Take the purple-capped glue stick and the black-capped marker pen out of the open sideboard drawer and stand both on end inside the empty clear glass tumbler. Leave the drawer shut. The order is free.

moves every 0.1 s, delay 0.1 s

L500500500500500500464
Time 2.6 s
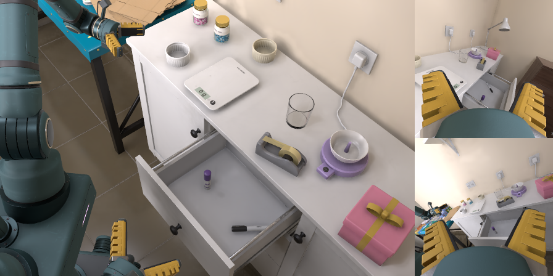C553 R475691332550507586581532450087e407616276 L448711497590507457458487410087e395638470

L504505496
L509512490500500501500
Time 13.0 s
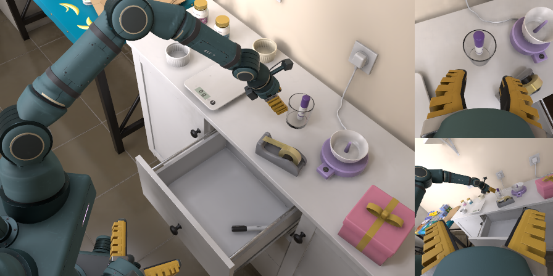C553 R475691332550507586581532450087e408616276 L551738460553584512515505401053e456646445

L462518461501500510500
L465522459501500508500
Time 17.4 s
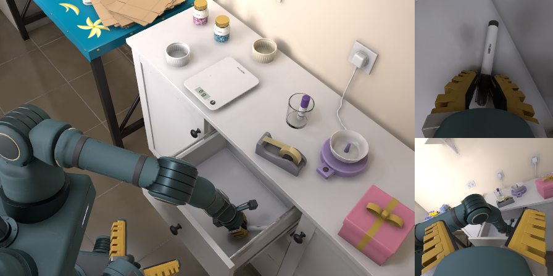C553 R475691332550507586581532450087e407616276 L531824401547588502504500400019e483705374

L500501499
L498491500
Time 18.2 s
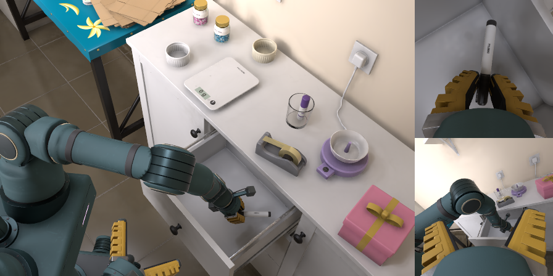C553 R475691332550507586581532450087e407616276 L527802407546588507492512401017e480684367

L493464513521520503500e482490466
L494468513521520503500e482495468
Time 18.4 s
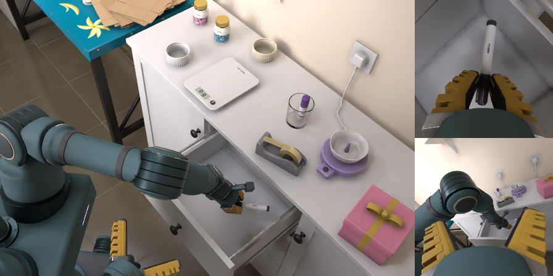C553 R475691332550507586581532450087e407616276 L525793410546588513477526406017e476682360

L495468512521520502500e484493475
L495467513521521502500e486488482
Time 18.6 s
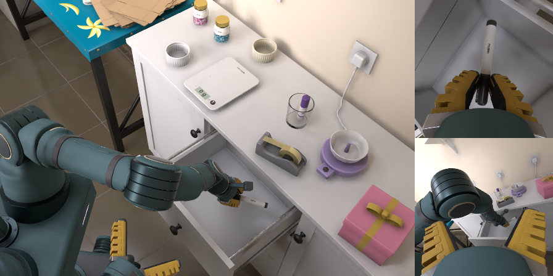C553 R475691332550507586581532450087e407616276 L524787413547586520462539416017e472680354

L496467513520520503500e489486489
L496468514520520503500e489487489
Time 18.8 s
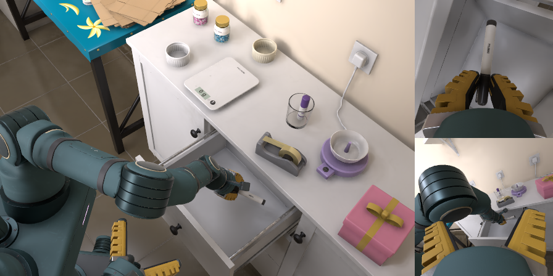C553 R475691332550507586581532450087e407616276 L523780416549584525450550429017e470677351

L495468514521521502500e489489489
L496469514521521502500e490489491
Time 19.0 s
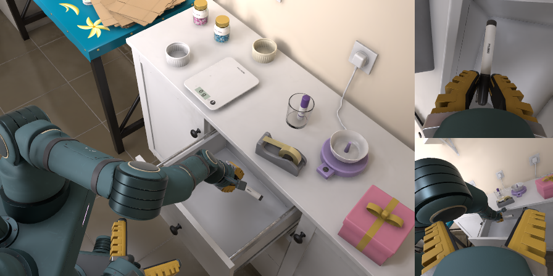C553 R475691332550507586581532450087e407616276 L522772419551581530439558446017e468674349

L497469515521520502500e491490492
L498468516521520503500e492491494
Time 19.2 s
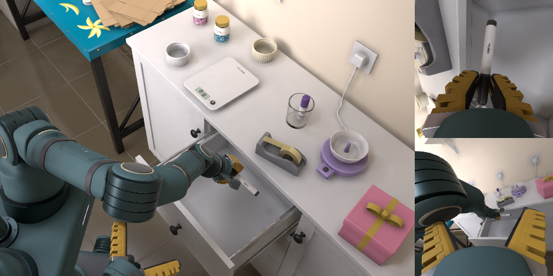C553 R475691332550507586581532450087e407616276 L521766422555577534432564465017e466672348

L498468516521521503500e493496493
L499470517520521502500e496498496
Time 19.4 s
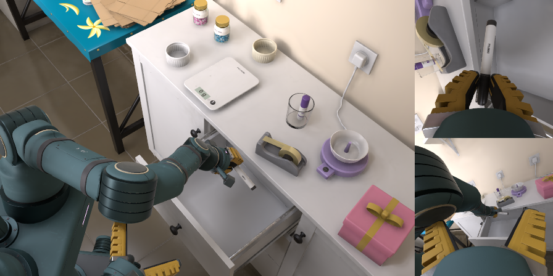C553 R475691332550507586581532450087e407616276 L520759425558572537426566486017e464671346

L500470518520521502500e498499498
L501471519520520502500e501500501
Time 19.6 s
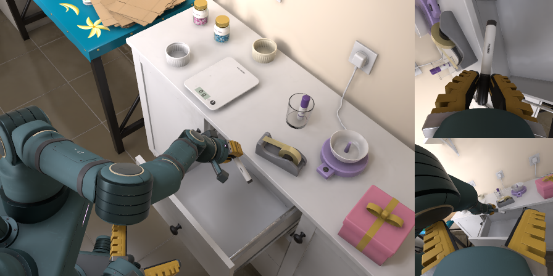C553 R475691332550507586581532450087e407617276 L520752429563568538425566508017e464670346

L503471519521521503500e503502503
L505473520521521502500e506503505
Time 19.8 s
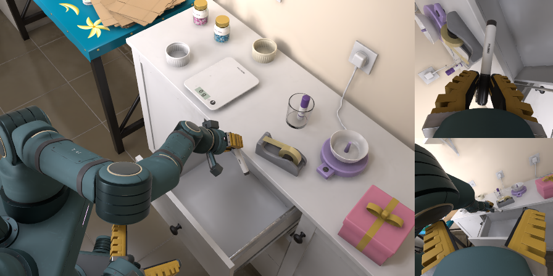C553 R475691332550507586581532450087e407616276 L520746433568563538426561528017e464670347

L506473522521521502500e509506509
L508473523521520502500e511504513
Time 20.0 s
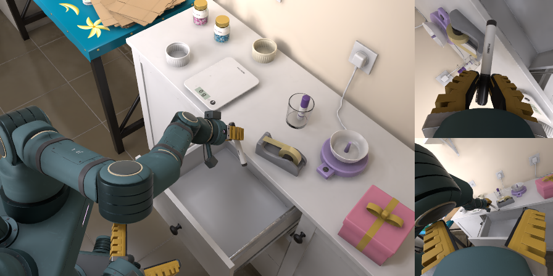C553 R475691332550507586581532450087e407616276 L521740437572559536431554549017e466671349

L510475523521520502500e513506515
L513477523521521502500e515507518
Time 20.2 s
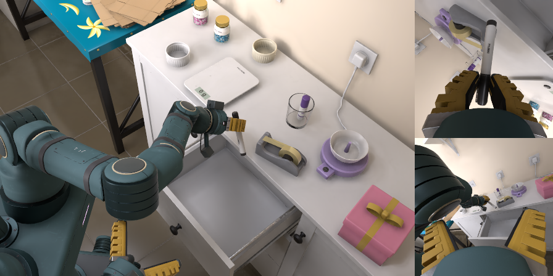C553 R475691332550507586581532450087e407616276 L523734442576555534439544566017e469672352

L516478524521521503500e516506522
L519478524520521502500e517507526
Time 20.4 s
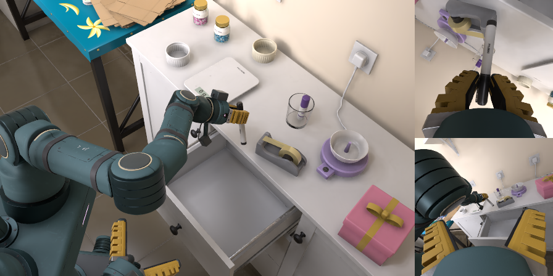C553 R475691332551507586581532450087e407616276 L526730447580552530450531580017e472673357

L522478525519520502500
L528478526517517502500
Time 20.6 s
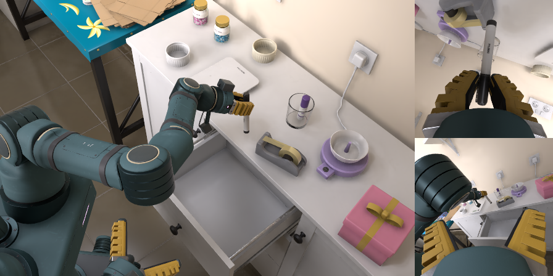C553 R475691332551507586581532450087e407616276 L530725452583549525462518591017e476676363

L533479527514514501500
L529482523509509500500
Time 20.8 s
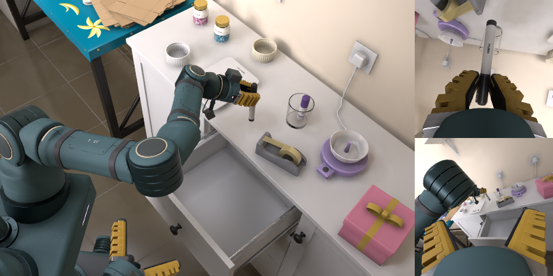C553 R475691332551507586581532450087e407616276 L537720458585548521474506596017e479677369

L519488515504504500500
L509494507
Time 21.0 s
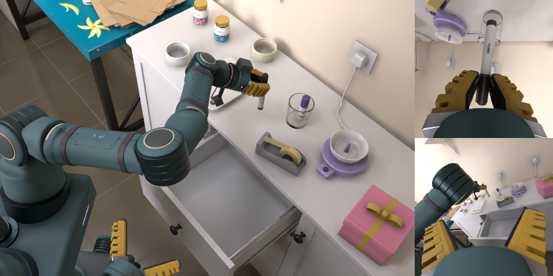C553 R475691332551507586581532450087e407616276 L542717463586547518479501598017e481677374

L503498502
hold
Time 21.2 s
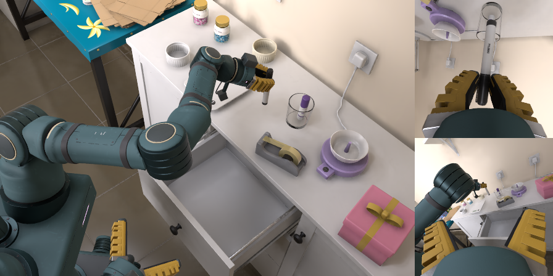C553 R475691332551507586581532450087e407616276 L544716464586547518480500598017e481677375

hold
L508500501
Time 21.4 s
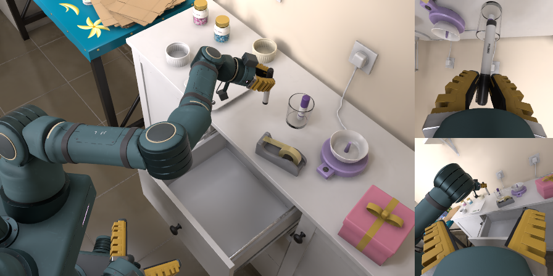C553 R475691332550507586581532450087e407616276 L544716464586547518479500598017e481677374

L518501504
L530502507e506508514
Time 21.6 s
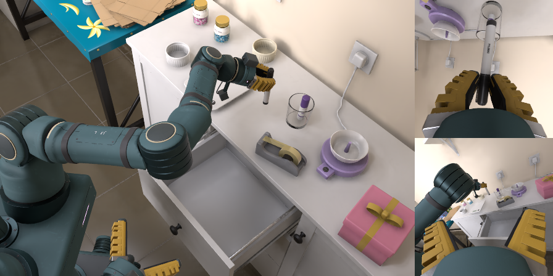C553 R475691332550507586581532450087e407616276 L546716464586547518479500598017e482678376

L538502508499499500500e507509518
L544505508e507510521
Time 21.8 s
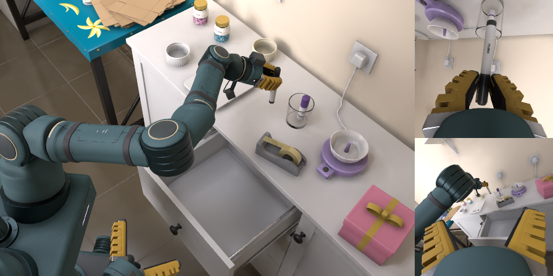C553 R475691332550507586581532450087e407616276 L553716466586547518479500598017e483680380

L544511508499499499500e508514525
L533522506499499499500e507520519
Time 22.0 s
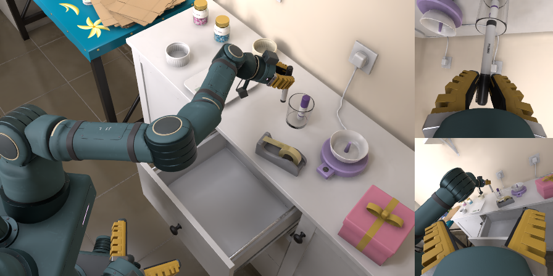C553 R475691332551507586581532450087e407616276 L563718468586548518479501598017e485682385

L522532504e506525514
L510540502
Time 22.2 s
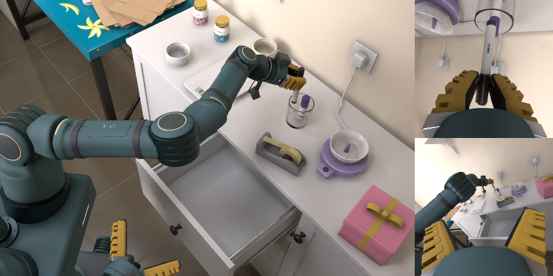C553 R475691332551507586581532450087e407616276 L569723469586547518478502598017e486687388

L503542500
L500537500
